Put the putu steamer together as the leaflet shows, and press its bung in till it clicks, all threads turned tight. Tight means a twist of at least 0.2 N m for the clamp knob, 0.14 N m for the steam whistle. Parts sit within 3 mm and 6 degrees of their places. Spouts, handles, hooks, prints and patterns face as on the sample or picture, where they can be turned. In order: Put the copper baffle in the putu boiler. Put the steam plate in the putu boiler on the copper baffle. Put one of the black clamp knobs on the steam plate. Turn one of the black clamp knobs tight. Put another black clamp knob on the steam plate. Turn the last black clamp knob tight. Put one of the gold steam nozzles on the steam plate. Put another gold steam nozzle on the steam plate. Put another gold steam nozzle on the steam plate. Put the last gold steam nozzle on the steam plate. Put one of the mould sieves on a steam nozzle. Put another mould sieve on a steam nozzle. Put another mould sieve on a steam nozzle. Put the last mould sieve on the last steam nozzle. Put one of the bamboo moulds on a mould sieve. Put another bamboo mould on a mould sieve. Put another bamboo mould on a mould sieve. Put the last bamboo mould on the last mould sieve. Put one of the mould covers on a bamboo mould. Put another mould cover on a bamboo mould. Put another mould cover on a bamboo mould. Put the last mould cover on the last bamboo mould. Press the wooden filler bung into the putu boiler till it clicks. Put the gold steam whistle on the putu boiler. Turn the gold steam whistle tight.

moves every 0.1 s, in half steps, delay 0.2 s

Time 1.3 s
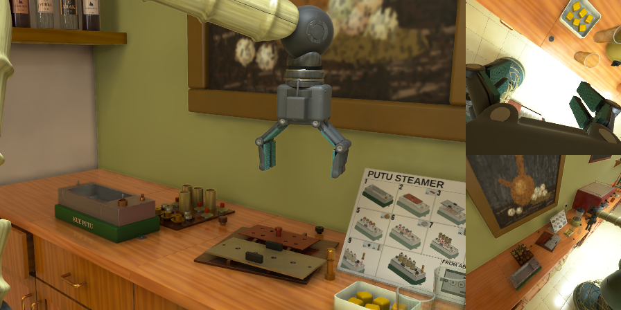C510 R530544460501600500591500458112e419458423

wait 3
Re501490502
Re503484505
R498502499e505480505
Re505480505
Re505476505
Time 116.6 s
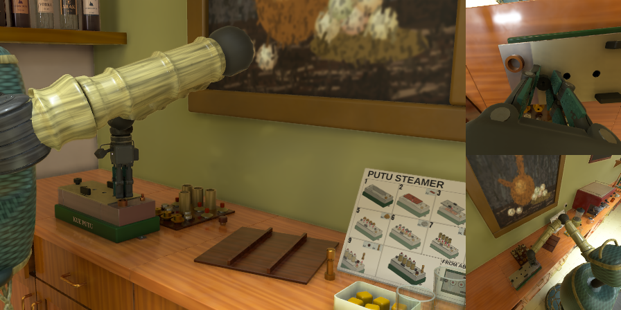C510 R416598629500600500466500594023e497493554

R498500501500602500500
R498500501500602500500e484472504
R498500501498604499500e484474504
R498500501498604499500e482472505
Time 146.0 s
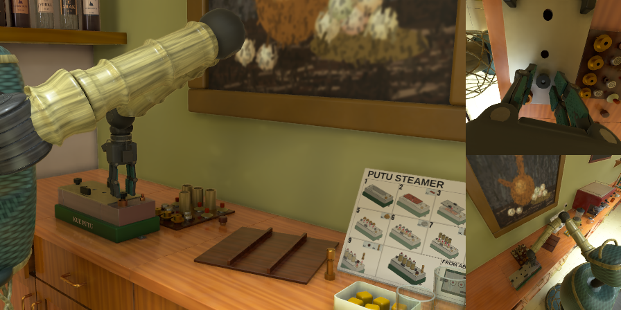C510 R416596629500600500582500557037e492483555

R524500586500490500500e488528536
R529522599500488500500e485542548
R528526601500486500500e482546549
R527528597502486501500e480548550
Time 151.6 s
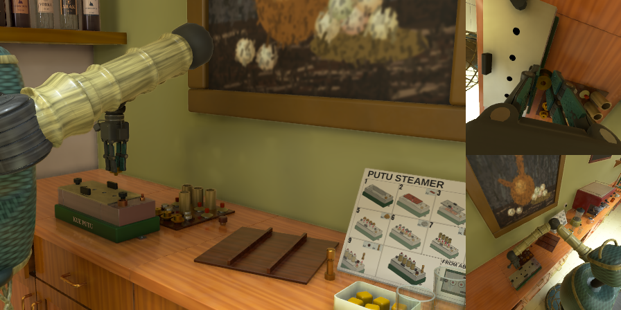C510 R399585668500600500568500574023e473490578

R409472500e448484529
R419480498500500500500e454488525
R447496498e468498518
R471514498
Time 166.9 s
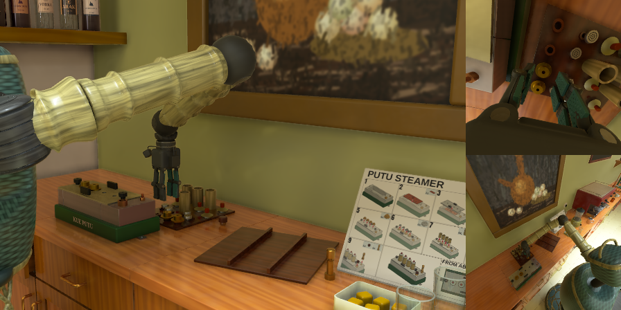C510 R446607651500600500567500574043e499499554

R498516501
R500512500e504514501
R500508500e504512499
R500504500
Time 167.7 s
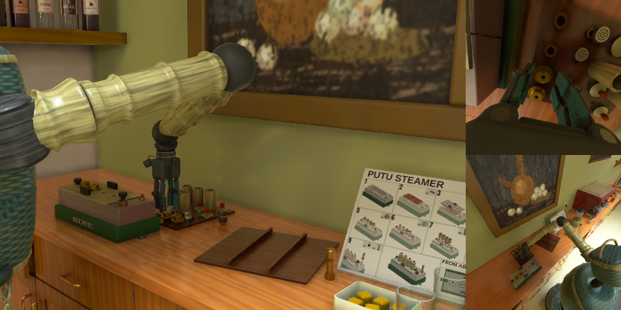C510 R446613651501600500567499574043e499503556

R500532500
R500526500
R498516499
hold
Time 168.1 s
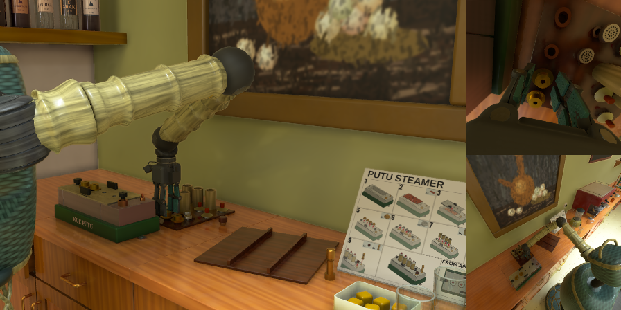C510 R447619651501600500567500574043e498505558

hold
R500498500499498502478
hold
R500500500500500500500
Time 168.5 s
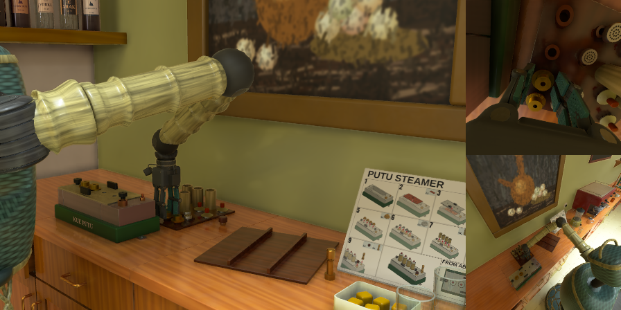C510 R446620651500600500567500574043e498506558

hold
hold
R498500499500500500495
hold
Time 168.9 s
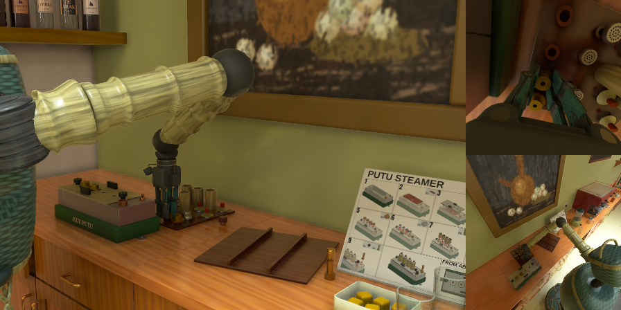C510 R446620651500600500567500574025e498506558

hold
R500488500e504500495
R500474500e505490489
R498450499e501474488
R490430499e497460487
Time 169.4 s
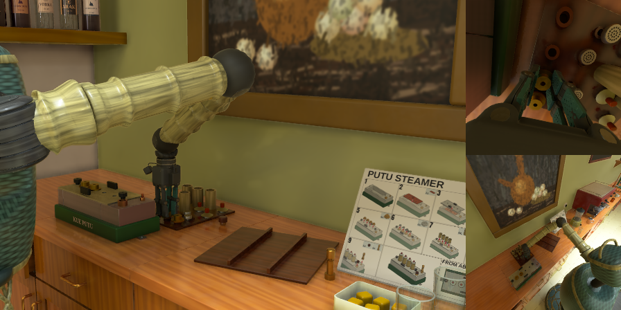C510 R446618651500600500567500574025e499506558

R465420499e489452495
R442418499e480450505
R420430496e470452517
R407444497e466460524
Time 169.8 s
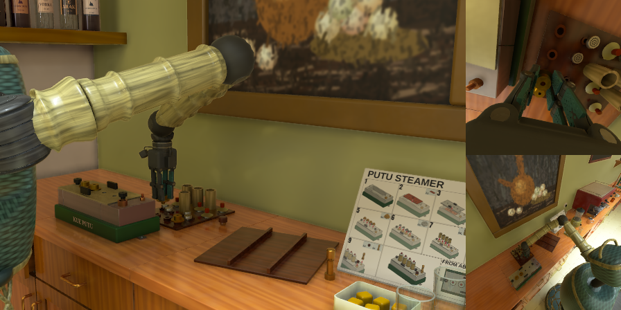C510 R441603651500600500567500574025e498498556

R402452496e463466529
R404452496e460468531
R404452496e458466530
R404454494e456468531
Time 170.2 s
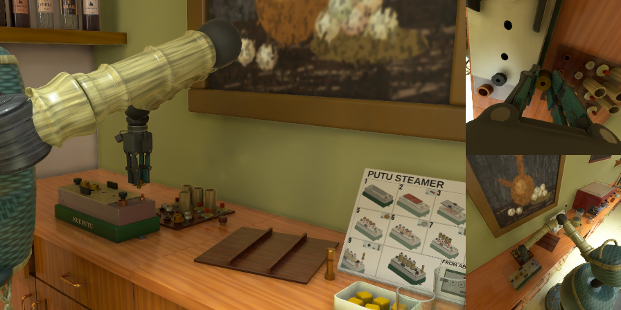C510 R422591649500600500567500574025e491489560

R406454495e457470529
R412460494e457474529
R437482497e466486524
R461504499e480500519
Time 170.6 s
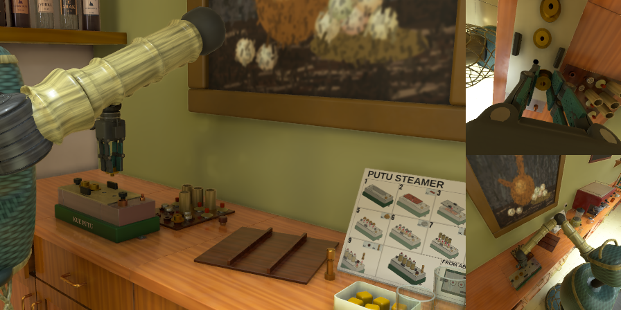C510 R401581648500600500567500574025e481482567

R484516500
R498518501
R500516500
R500510500
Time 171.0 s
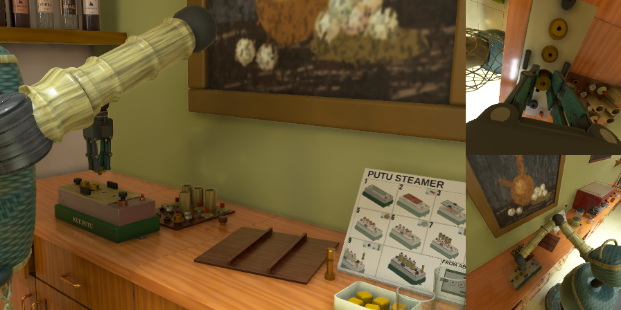C510 R394582647500600500567500574025e475480571

R500508500
R500506500
hold
hold
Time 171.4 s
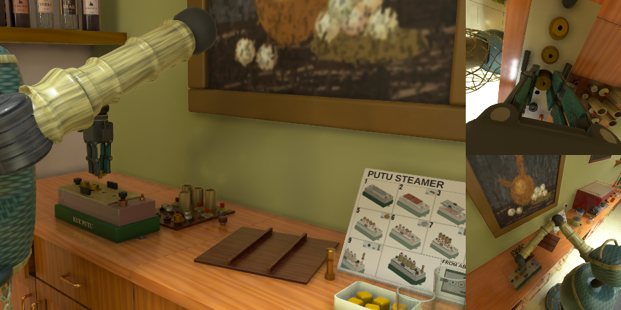C510 R393584648500600500567500574025e475481572

hold
R505510495
R512522493
R515530492e513518497
R515530492e513520497
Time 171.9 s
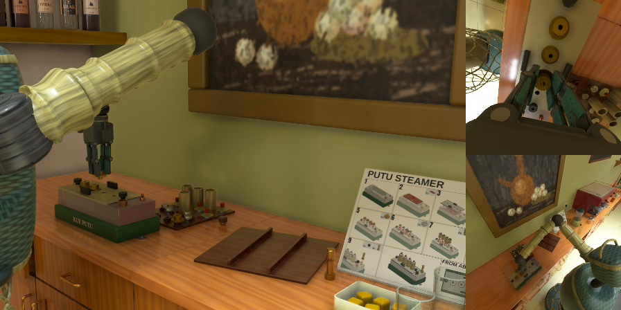C510 R394585647500600500567500574025e476482572

R508526494e506514502
R502520499e501510504
R500518500e498508506
R500516500e498508506
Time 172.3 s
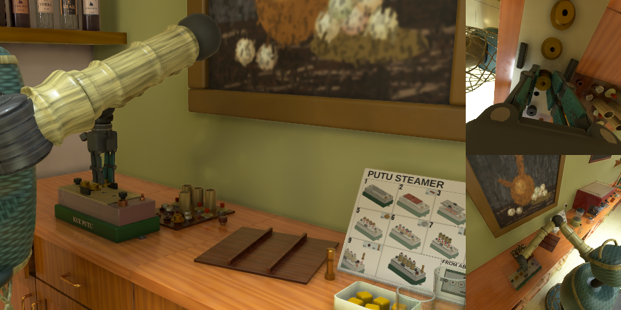C510 R397592646500600500567500574025e478485571

R500516500e498508506
R500516500e498510506
R498516499e501510504
R500514500
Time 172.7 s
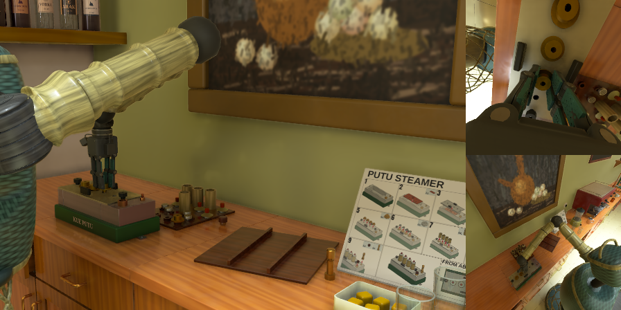C510 R397596646500600500567500574025e478487573

R500510500
hold
hold
R500500500
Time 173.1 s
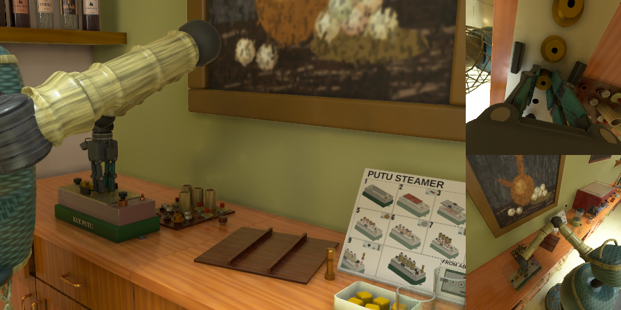C510 R397598646500600500567500574024e478488573

hold
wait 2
R500500500500500500514
hold
hold
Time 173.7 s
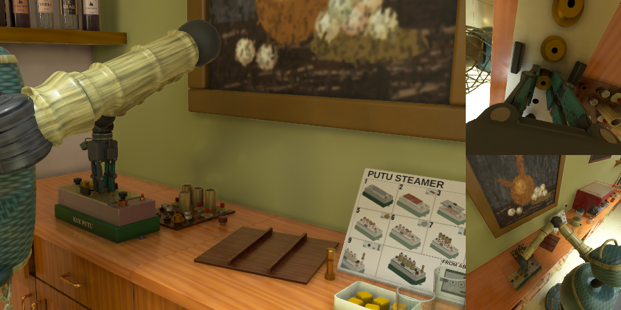C510 R397598646500600500567500574024e478488573

hold
hold
hold
R498490499
R500476500
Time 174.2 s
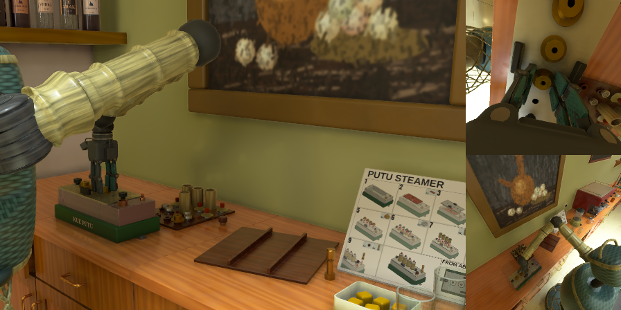C510 R397598646500600500567500574038e478488573

R511462499500506500500
R523456498500516500505e513476475
R544468498500526500500e521482469
R561490496500532500500e528490466
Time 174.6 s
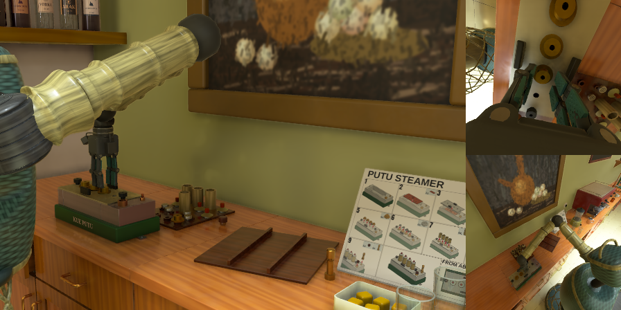C510 R398593646500600500570500572038e478485572

R570504495500534500500e528494466
R570510495498536499500e528496466
R568510496498536499500e525500470
R568510496500536500500e525498470
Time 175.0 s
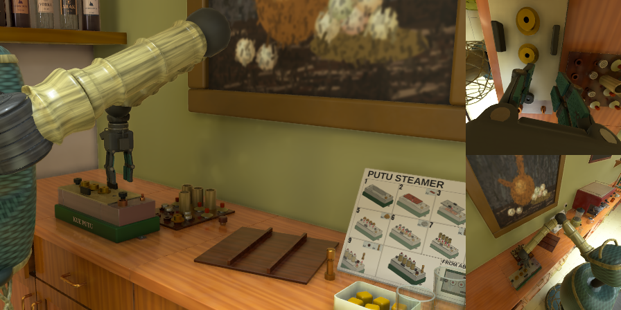C510 R412591645500600500585500553043e484482564

R568510494501536498500e525498470
R569510492501536498500
R568512494500536500500
R568512496500536500500
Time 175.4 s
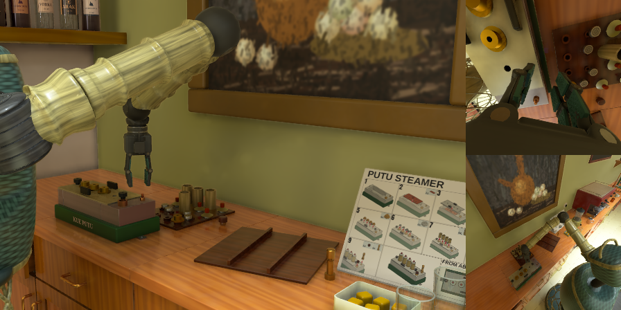C510 R427593644500600500596500528043e490482557

R568510496498534499500e520504472
R568512494498534499500e520506472
R566518493501536498500e519506476
R562524494501536498500
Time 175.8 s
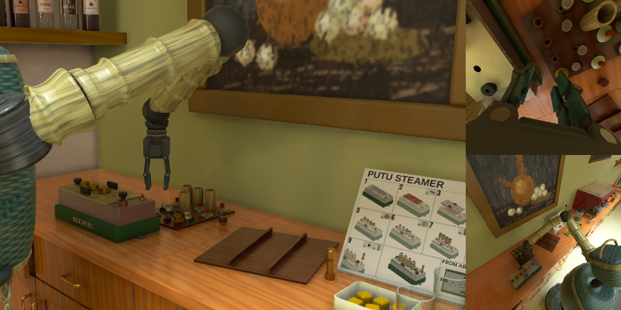C510 R442595643500600500600500501043e494482551

R549540497500536500500
R534554499500534500500
R517552498501528498500e501522513
R506542500501520498500
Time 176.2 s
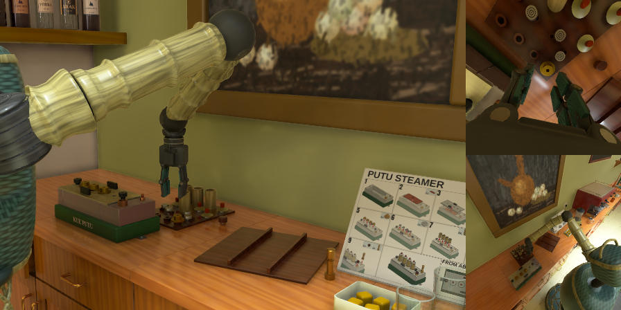C510 R454603642499600500596501474043e498485547

R500530500
R498520499500502500500
R498514499
R500510500
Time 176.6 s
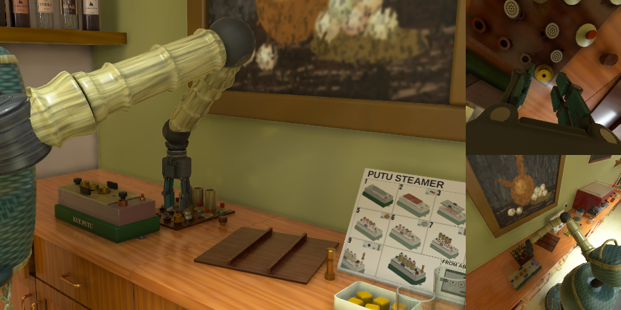C510 R456611642500600500593500462043e498489550

R500506500
R500504500
hold
hold
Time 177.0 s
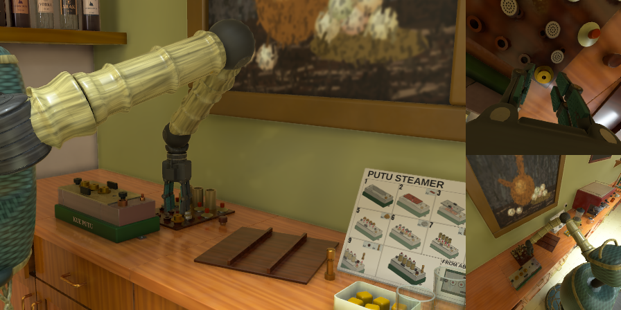C510 R456613642500600500593500462043e498490551

hold
R500514500
R501528498e502518507
R501532498e504522507
R500526500e502516507
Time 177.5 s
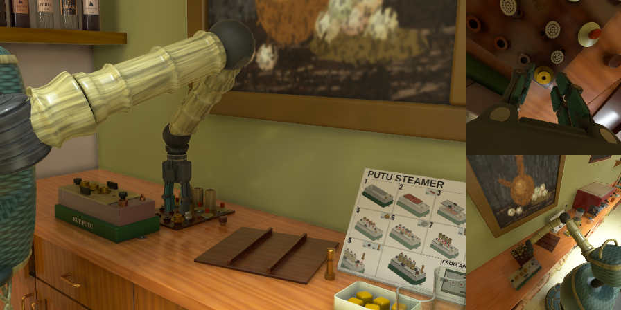C510 R456614642500600500593500462043e498490551

R500514500
hold
hold
R498500499500500500478
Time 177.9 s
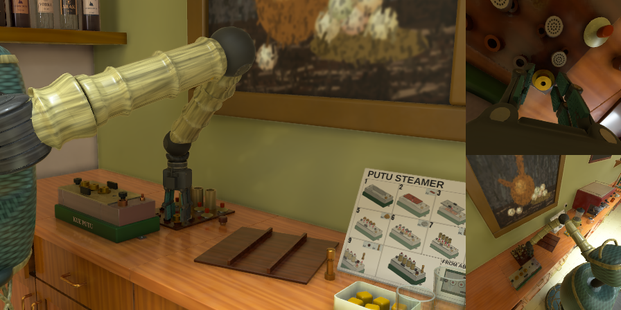C510 R456620642500600500593500462043e498494553

hold
hold
hold
R500500500
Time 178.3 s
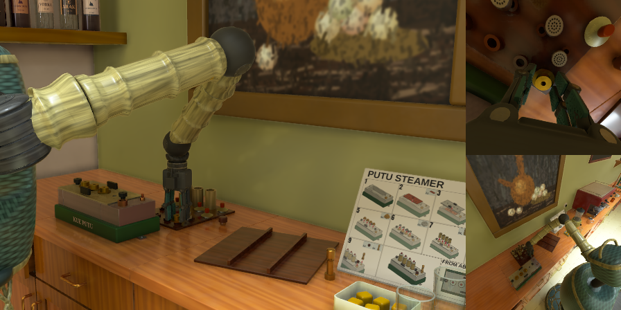C510 R456620642500600500593500462029e498494553

hold
R500500500500500500496
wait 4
R500488500
R500474500
R498454499500494500500e499478487
R496440501500486500500e504474478
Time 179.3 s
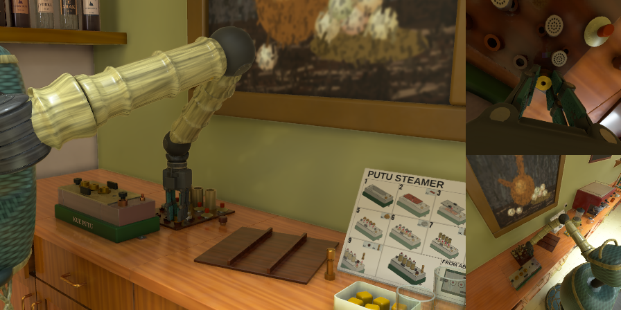C510 R456619642500600500593500462024e498493553

R489434501500476500500e501474480
R482434499500468500500e498474483
R469438498500464500500e494474490
R457446498500462500500e490476499
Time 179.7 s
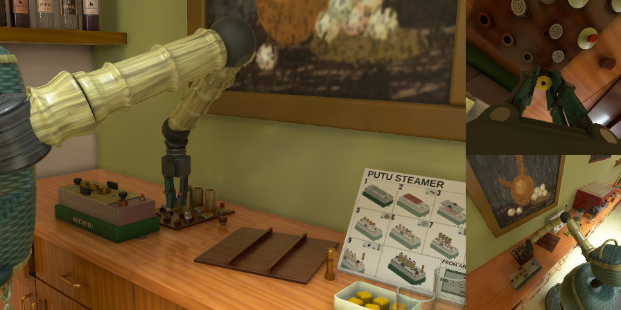C510 R455608642500600500596500472024e499488549

R447454498500464500500e488482505
R440464498500464500500e487486509
R437470497500464500500e486490515
R435472496499464502500
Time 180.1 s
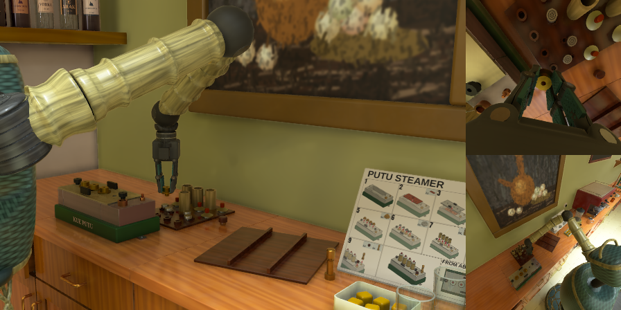C510 R446596641500600500600500499024e497482547

R435472496499464502500
R435474496500464500500
R435474496500464500500e482494520
R435474496500464500500e484498519
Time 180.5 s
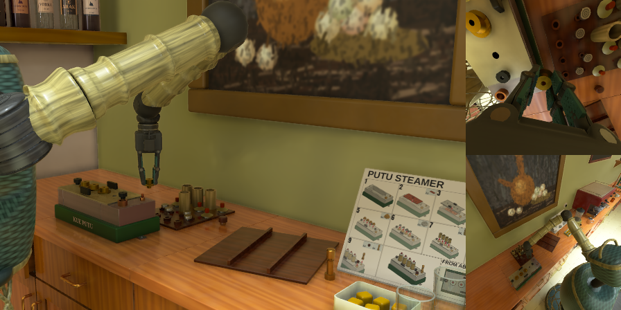C510 R432589640500600500596500527024e493479550

R437474497499464502500e482496520
R437472497499464502500e480492521
R435474496500464500500e479494523
R437478497500466500500e478496525
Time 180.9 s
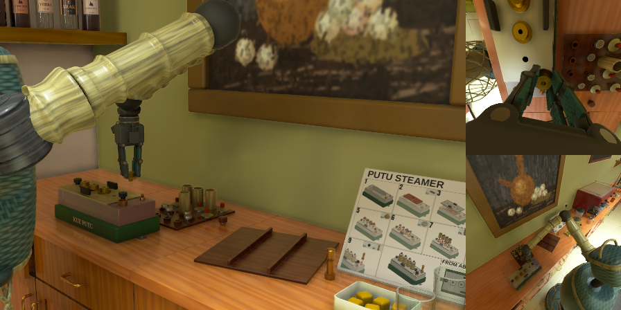C510 R420584639500600500587500549024e489478555

R453494497500474500500e483504522
R471512498500484500500
R486520498499492502500
R498516499
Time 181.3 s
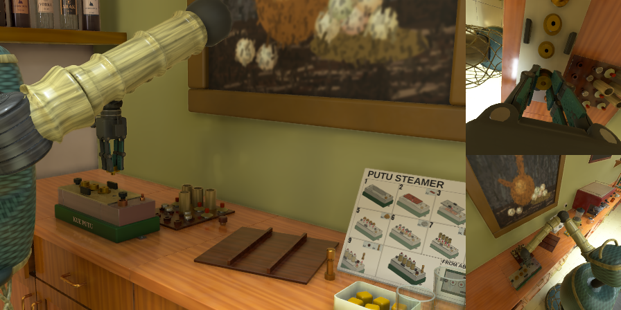C510 R405580638501600500570500571024e484477560

R500512500
R500510500
R500508500
R500506500
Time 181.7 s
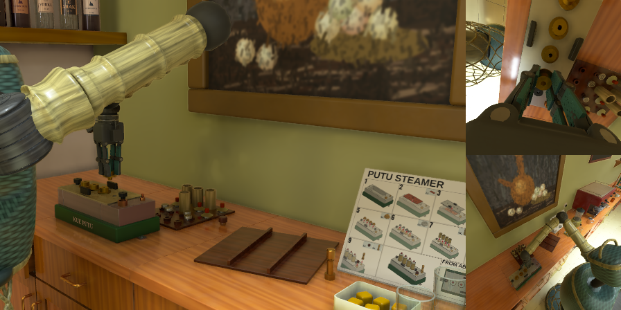C510 R404583638500600500567500574024e484479562

hold
hold
hold
R505510497
